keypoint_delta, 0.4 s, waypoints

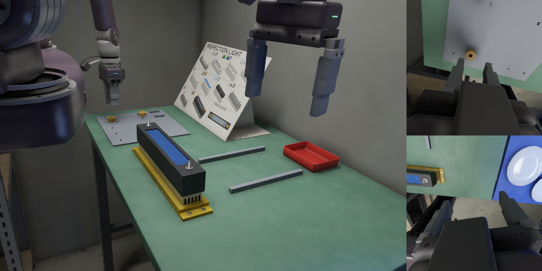R 118 113 420, 0 100 0, 71 1 -71, 94. L -301 328 1042, 0 100 -1, 57 -1 -82, 40. Base. Camera 405, 2 39 92, 100 -5 0

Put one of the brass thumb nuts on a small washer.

R500500500 L495561505504500508490499496 B500500500
